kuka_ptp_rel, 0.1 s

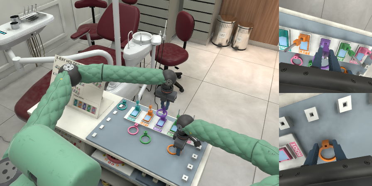R joints 106 44 -118 117 -87 70 -18, 685 -166 38, 0 0 -100, -100 5 0, 38. L joints 98 24 -97 87 97 -86 63, 853 6 137, 0 0 -100, 1 -100 0, 18. Torso joints 570. Base. Camera -75 -323 1055, 68 36 -64, 48 -88 1

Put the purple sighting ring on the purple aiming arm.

R: PTP_REL {A1 -0.09, A2 -0.01, A3 -0.03, A4 -0.04, A5 0.00, A6 -0.05, A7 -0.02}
R: GRIP(12.1)
L: PTP_REL {A1 -0.31, A2 0.04, A3 0.25, A4 0.06, A5 -0.48, A6 -0.12, A7 0.07}
L: GRIP(30.5)
